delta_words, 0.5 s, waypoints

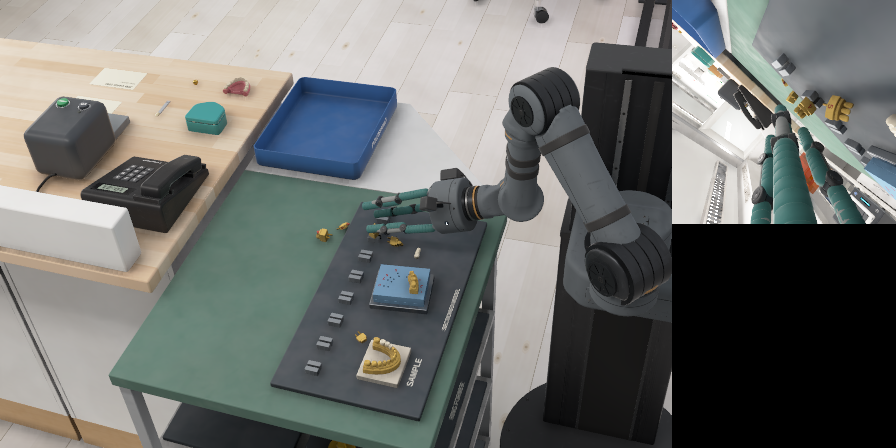R -31 1180 1347, -89 34 31, 32 94 -12, 37. Base. Camera 1255, -6 66 75, 100 9 0

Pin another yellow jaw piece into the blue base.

R right 3 down 1 away 8 tipnear 8 ccw 23 tipright 26 close 10 B500500500
